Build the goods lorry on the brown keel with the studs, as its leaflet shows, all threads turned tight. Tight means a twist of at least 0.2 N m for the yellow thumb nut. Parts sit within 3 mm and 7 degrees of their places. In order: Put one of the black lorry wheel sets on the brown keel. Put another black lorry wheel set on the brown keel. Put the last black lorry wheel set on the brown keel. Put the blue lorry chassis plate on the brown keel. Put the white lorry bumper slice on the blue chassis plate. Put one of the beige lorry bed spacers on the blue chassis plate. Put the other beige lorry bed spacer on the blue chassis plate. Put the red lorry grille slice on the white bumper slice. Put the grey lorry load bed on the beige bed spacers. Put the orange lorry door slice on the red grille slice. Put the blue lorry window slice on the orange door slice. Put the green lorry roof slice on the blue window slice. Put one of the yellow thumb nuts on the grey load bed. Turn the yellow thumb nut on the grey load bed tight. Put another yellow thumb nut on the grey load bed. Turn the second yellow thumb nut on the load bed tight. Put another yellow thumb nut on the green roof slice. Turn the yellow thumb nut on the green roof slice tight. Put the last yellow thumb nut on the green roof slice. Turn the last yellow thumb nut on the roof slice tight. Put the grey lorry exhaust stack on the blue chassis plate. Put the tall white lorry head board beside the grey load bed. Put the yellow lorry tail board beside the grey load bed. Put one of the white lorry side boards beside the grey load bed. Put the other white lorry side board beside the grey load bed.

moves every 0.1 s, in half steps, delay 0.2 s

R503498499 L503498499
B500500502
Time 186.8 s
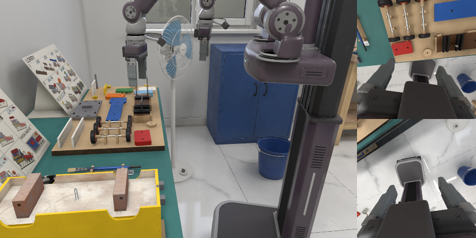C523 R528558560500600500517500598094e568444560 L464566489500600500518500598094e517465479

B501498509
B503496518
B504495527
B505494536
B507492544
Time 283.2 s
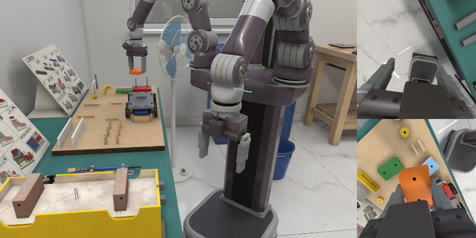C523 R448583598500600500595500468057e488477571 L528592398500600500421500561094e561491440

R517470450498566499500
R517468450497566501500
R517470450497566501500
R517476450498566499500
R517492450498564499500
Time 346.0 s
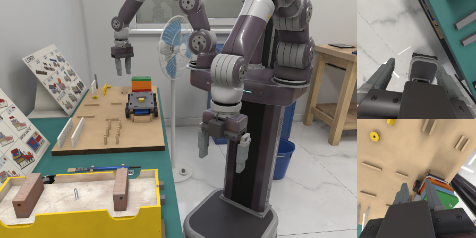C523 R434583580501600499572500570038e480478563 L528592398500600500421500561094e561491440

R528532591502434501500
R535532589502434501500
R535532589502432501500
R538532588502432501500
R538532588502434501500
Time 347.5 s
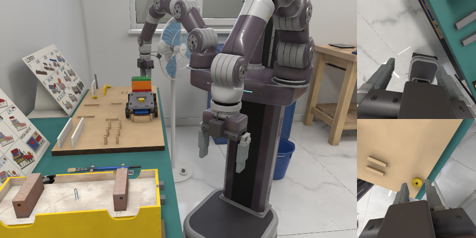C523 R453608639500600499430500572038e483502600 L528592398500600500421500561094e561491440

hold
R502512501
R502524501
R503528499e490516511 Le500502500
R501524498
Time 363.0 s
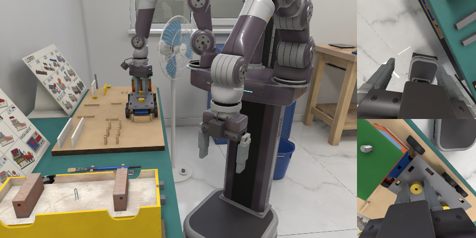C523 R458597551500600500591500460033e485476549 L528592398500600500421500561094e561491441

R502498501500392500500
R502498501500392500500
R502498501500392500500
R502498501500390500500
R502498501500390500500
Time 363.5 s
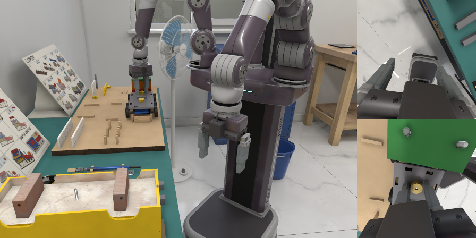C523 R458597551500600500582500557033e485476549 L528592398500600500421500561094e561491441

R502498501500390500500
R502498501500392500500
R502498501500392500500
R502498501500392500500
R504498502500390500500
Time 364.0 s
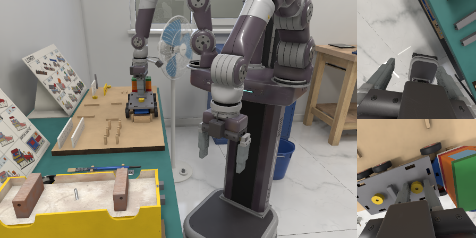C523 R458597551500600500493500600033e485476549 L528592398500600500421500561094e561491441

R504498502502390501500
R502500501502390501500
R502500501500392500500
R502498501500392500500
R502498501500390500500
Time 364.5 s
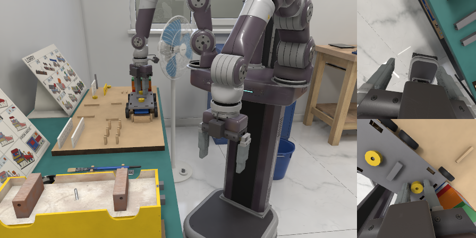C523 R458597551500600500411500546033e485476549 L529592398500600500421500561094e561491441

R502498501500390500500
R502498501500392500500
R502498501500392500500
R502498501500390500500
R502498501499406502483
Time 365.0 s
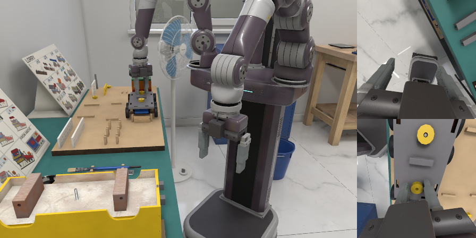C523 R458597551501600500415500448033e485476549 L528592398500600500421500561094e561491441

R502498501499482502500
R502498501500564500500
R502498501500602500500
R502498501500610500500
R502498501500610500500
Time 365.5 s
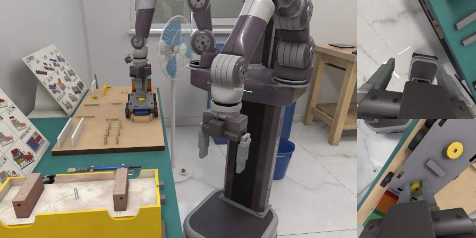C523 R458597551500600500439500421025e485476549 L528592398500600500421500561094e561491441

R502498501500610500500
R502498501500608500500
R504498502500608500500
R504498502500610500500
R504498502500610500500
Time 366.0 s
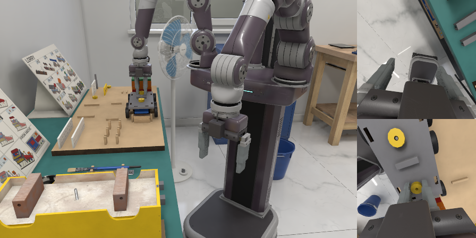C523 R458597551500600500401500511025e485476549 L528592398500600500421500561094e561491441

R504498500500608500500
R504498500500610500500
R504498500500610500500
R504498500500610500500
R504498500500608500500
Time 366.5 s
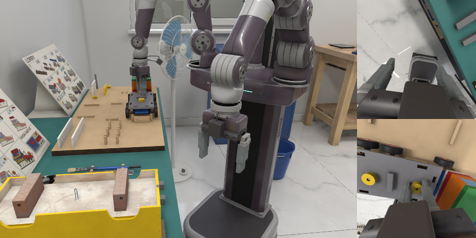C523 R458597551500600500458500591025e485476549 L528592398500600500421500561094e561491441

R504498500500608500500
R504498500500610500500
R504498500500610500500
R504498500500610500500
R503498499500608500500
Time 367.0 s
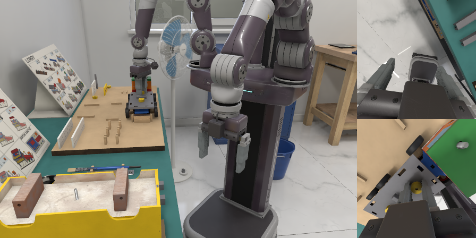C523 R458597551500600500556500583025e485476549 L528592398500600500421500561094e561491441

R503498499500608500500
R503498499500610500500
R503498499500610500500
R503498499500608500500
R503498499500608500500
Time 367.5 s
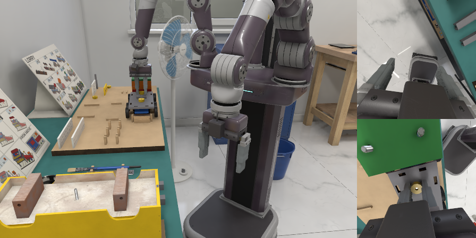C523 R458597551500600500600500495025e485476549 L528592398500600500421500561094e561491441

R503498499500610500500
R503498499500610500500
R503498499500602500500
R503498499500564500500
hold
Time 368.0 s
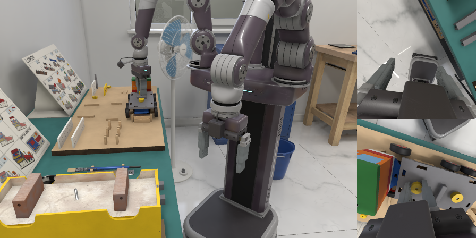C523 R458598551500600500548500412025e485476549 L528592398500600500421500561094e561491441

hold
R502498501500500500500
R502498501500492500510
R502498501500454500508
R503498499500414500500
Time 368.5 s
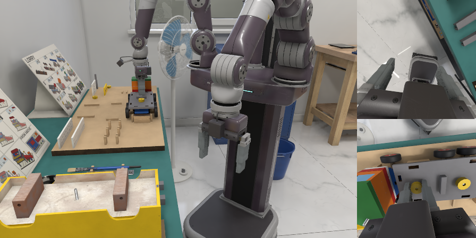C523 R458598551500600500521500402025e485476549 L528592398500600500421500561094e561491441

R504498500500394500500
R504498502500390500500
R501498503500390500500
R502498501500392500500
R502498501500392500500
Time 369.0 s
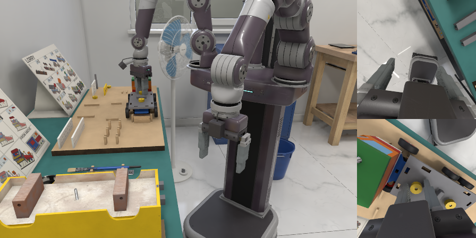C523 R458597551500600501582500442033e485476549 L528592398500600500421500561094e561491441

R502498501500390500500
R502498501498390499500
R502498501498390499500
R502500501500392500500
R502500501502392501500
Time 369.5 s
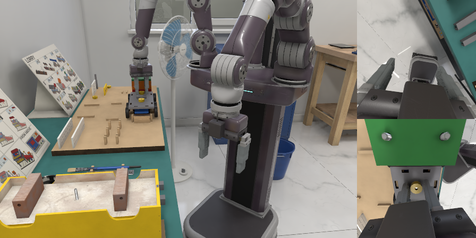C523 R458597551500600500592500540033e485476549 L528592398500600500421500561094e561491441

R502498501500392500500
R502498501500390500500
R502498501500390500500
R502498501500390500500
R502498501500392500500
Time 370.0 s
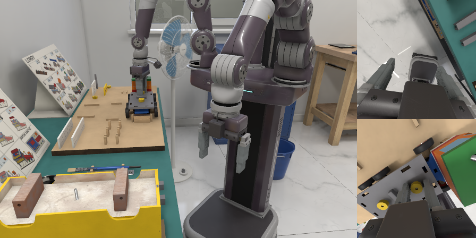C523 R458598551500600500514500599033e485476549 L528592398500600500421500561094e561491441

R502498501500392500500
R502498501502390501500
R502498501502390501500
R503498499500392500500
R502498501500392500500
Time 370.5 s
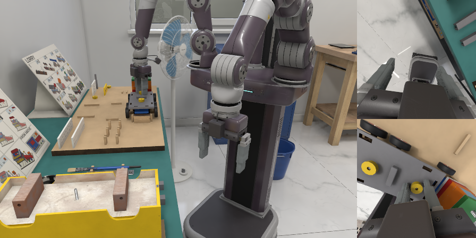C523 R458598551500600500422500563033e485476549 L528592398500600500421500561094e561491441

R502498501500392500500
R502498501500390500500
R502498501500390500500
R504498502500392500500
R504498502500392500500
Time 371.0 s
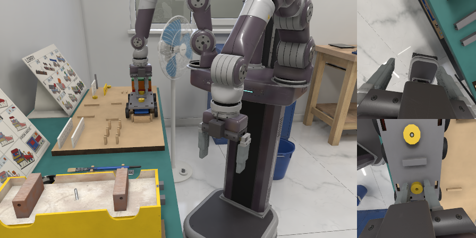C523 R458597551500600500406500466033e485476549 L528592398500600500421500561094e561491441

R502498501500406500483
R502498501499482502500
R502500501499564502500
R502500501500602500500
R502498501500610500500
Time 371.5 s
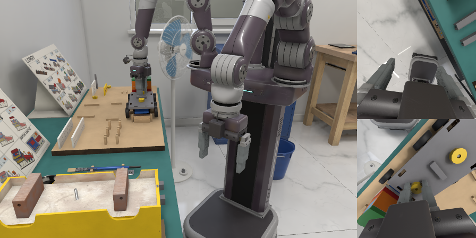C523 R458597551500600500453500412025e485476549 L528592398500600500421500561094e561491441

R502500501499610502500
R502500501500610500500
R502500501500610500500
R502500501500608500500
R504500502500608500500
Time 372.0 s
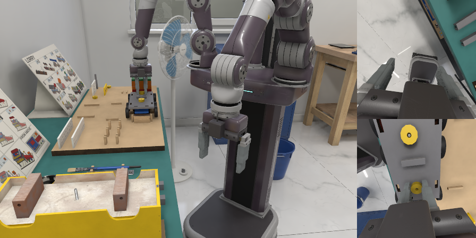C523 R458597551500600500400500491025e485476549 L529592398500600500421500561094e561491441

R504498502500610500500
R504498502500610500500
R504500502500610500500
R504500500500610500500
R504500500500608500500
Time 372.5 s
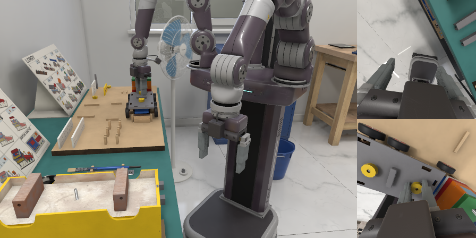C523 R458598551500600500441500580025e485476549 L528592398500600500421500561094e561491441

R504500500500608500500
R504498500500610500500
R504498500500610500500
R504500500500608500500
R504500500500608500500
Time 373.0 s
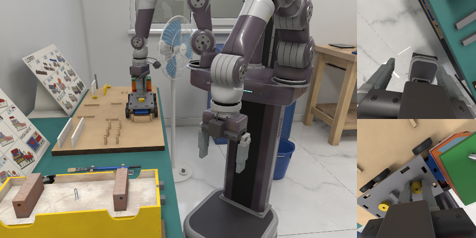C523 R458598551500600500538500592025e485476549 L528592398500600500421500561094e561491441

R503500499500610500500
R503500499500610500500
R503498499500608500500
R503498499500608500500
R503500499500610500500
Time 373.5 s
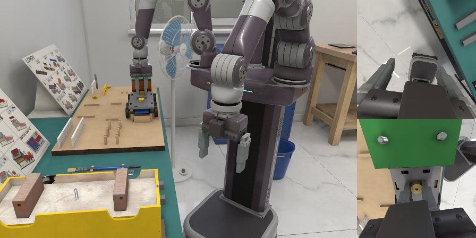C523 R458598552500600500599500515025e485476549 L529592398500600500421500561094e561491441

R503498499500610500500
R503498499500608500500
R503498499500608500500
R503498499500602500500
R503498499500564500500
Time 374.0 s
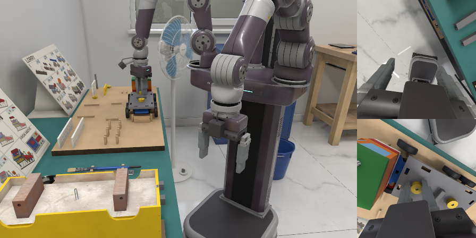C523 R458598551500600501565500424025e485476549 L528592398500600500421500561094e561491441

hold
R503498499500504500500
hold
hold
R502498501500452500510
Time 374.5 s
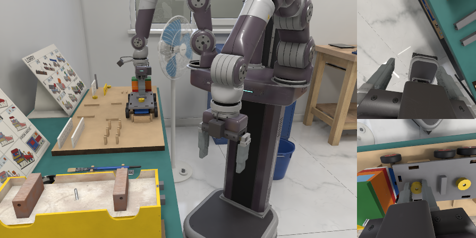C523 R458598551500600501521501402025e485476549 L528592398500600500421500561094e561491441

R502498501500408500508
R503498499500392500500
R502498501498390499500
R502498501498390499500
R502500501500390500500
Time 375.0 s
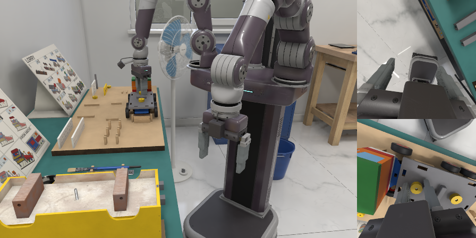C523 R458598551500600501568500426033e485476549 L528592398500600500421500561094e561491441

R502500501500390500500
R502498501500390500500
R502498501500392500500
R502498501500392500500
R502498501500390500500
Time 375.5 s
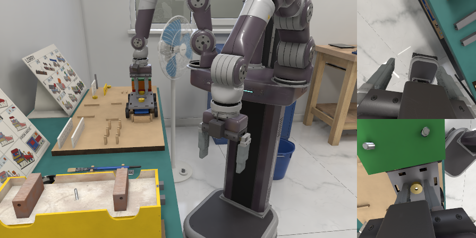C523 R458598551500600500598500521033e485476549 L528592398500600500421500561094e561491441

R502498501500390500500
R502498501500392500500
R502498501500392500500
R502498501500390500500
R502498501500390500500
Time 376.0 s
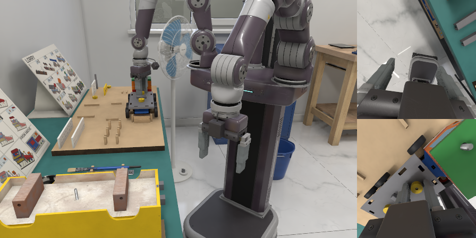C523 R458598551500600500534500594033e485476549 L528592398500600500421500561094e561491441

R502498501500392500500
R502498501500392500500
R502498501500390500500
R502498501500390500500
R502498501502390501500
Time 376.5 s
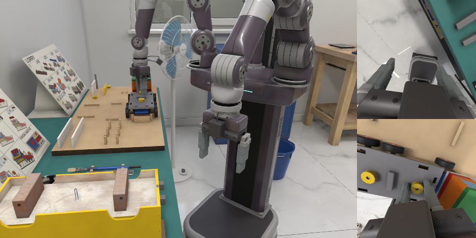C523 R458598551500600500437500578033e485476549 L528592398500600500421500561094e561491441

R502498501502390501500
R502498501500392500500
R502500501500392500500
R502500501500390500500
R504498502500390500500
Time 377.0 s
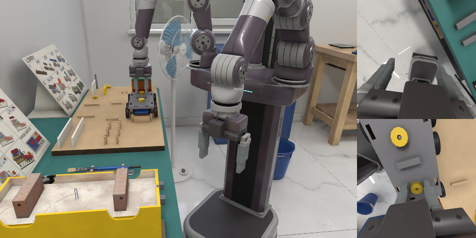C523 R458598551500600500401500486033e485476549 L528592398500600500421500561094e561491441

R502498501500392500500
R502498501500406500483
R502498501500480500500
R502498501499562502500
R502498501499600502500
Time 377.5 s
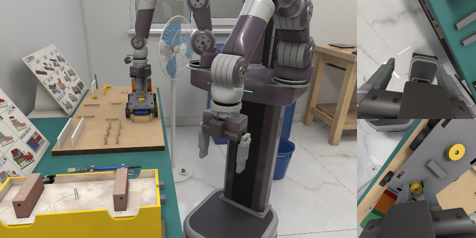C523 R458598551500600500457501410025e484476549 L528592398500600500421500561094e561491441

R502498501500608500500
R502498501500608500500
R502498501500606500500
R502498501500606500500
R502498501499608502500
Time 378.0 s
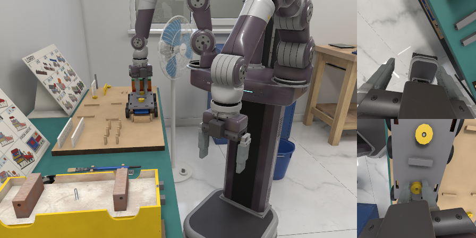C523 R458598551500600500405500468025e484476549 L528592398500600500421500561094e561491441

R502498501499608502500
R504498502500606500500
R504498502500606500500
R504498502500606500500
R504498502500606500500
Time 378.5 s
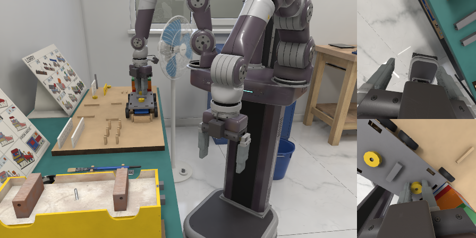C523 R458598551500600500422500563025e485476549 L528592398500600500421500561094e561491441

R504498500500606500500
R504498500500608500500
R504498500500608500500
R504498500500608500500
R504498500500608500500
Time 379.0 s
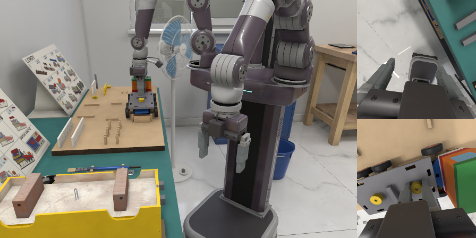C523 R458598551500600500511500599025e485476549 L528592398500600500421500561094e561491441

R504498500500608500500
R503498499500608500500
R503498499500608500500
R502498501500608500500
R502498501500608500500
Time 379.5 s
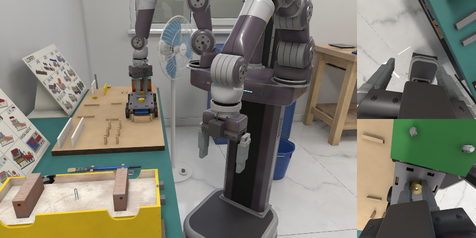C523 R458598551500600500589500545025e485476549 L528592398500600500421500561094e561491441

R504498502500608500500
R504498502500608500500
R504498502502602501500
R502498501502564501490
R502498501499526502500
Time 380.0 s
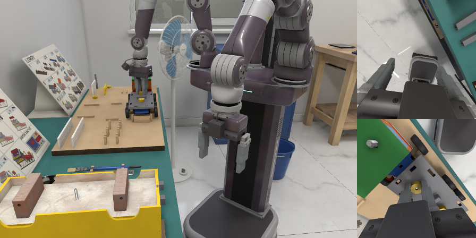C523 R458598551501600500586499449024e484476549 L528592398500600500421500561094e561491441

hold
R502498501500504500500
hold
hold
R502498501500532500500
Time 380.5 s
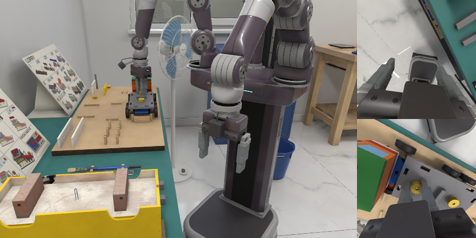C523 R458598551500600500569500428024e485476549 L528592398500600500421500561094e561491441

R502498501500556500500
R502498501500542500500
hold
hold
R503498499500504500510
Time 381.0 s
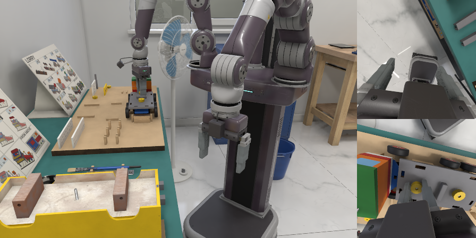C523 R458598551500600500549500413025e484476549 L528592398500600500421500561094e561491441

R503498499500504500509
hold
hold
hold
hold
R504488502
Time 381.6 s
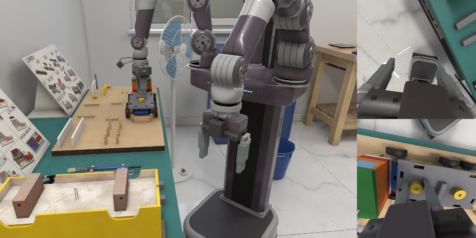C523 R458598551501600500547500411034e484476549 L528592398500600500421500561094e561491441

R504474502
R502456501
R502442501
R502434501
R502436501
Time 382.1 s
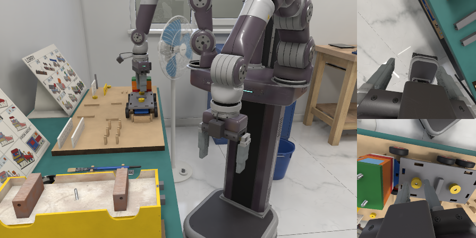C523 R458591551500600500546500411034e489473549 L528592398500600500421500561094e561491441

R502450501
R503468499
R502484501
R502494501500498500500
hold
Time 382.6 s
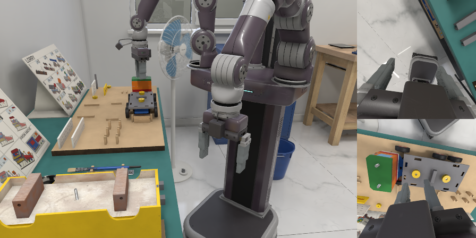C523 R458578551500600500546500411034e500466548 L529592398500600500421500561094e561491441

R502498501500500500500
B500499500
B496494500
B488485500
B480474500
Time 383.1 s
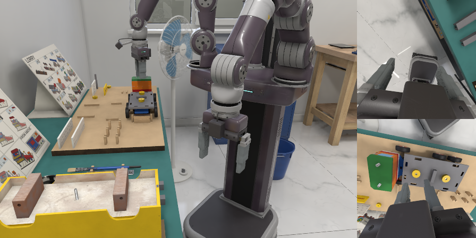C523 R458578551500600500547500412034e500466548 L528592398500600500421500561094e561491441

B473465500
R498502510 B468457499
B464452499
B463450499
B463451500
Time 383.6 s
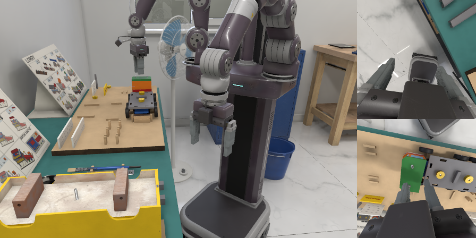C523 R453578573500600500547500412034e496466567 L523592420500600500421500561094e556490459

B465454500
B469460499
B475468499
B483477500
B491488500
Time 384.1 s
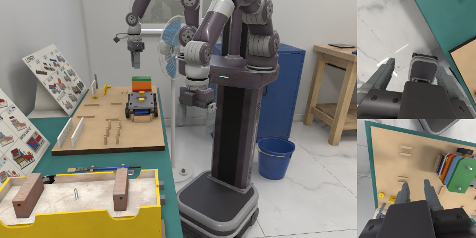C523 R444578605500600500547500412034e486466601 L513592451500600500421500561094e547491493

hold
hold
hold
hold
hold
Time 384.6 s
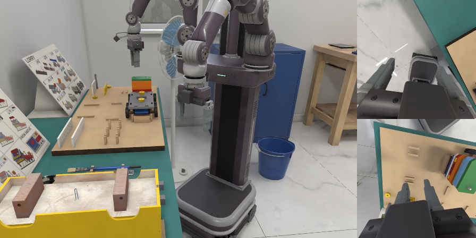C523 R443578607500600500547500412034e485466605 L513592454500600500421500561094e546491497

hold
hold
hold
hold
R501500503500498500500
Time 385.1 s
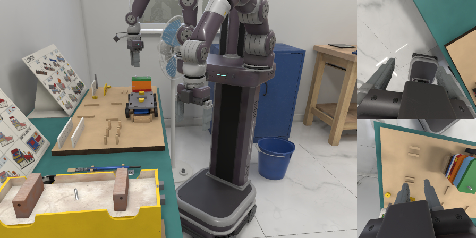C523 R443578608500600500547500412034e485466605 L513592454500600500421500561094e546491497

R495502506500488500500
R487508509500474500500
R476514513500456500500
R467520518499442502504
R464522521499436502500
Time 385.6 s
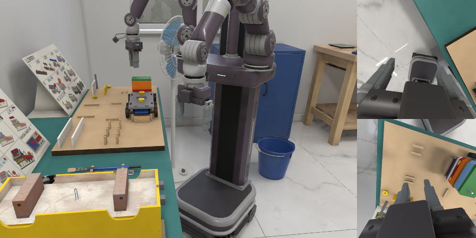C523 R441580609500600500558500419034e483467605 L513592454500600500421500561094e546491497

R466522521500436500500
R467520520502436501500
R465520519501434503500
R465522519499434502500
R464522521499434502500
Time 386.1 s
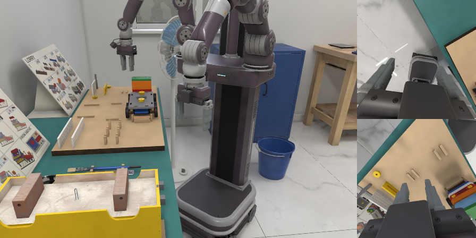C523 R431586614500600500594500466038e472472608 L513592454500600500421500561094e546491497

R464520521501436503500
R466520521502436501500
R467522520502434501500
R465522519499434502500
R464520521499434502500
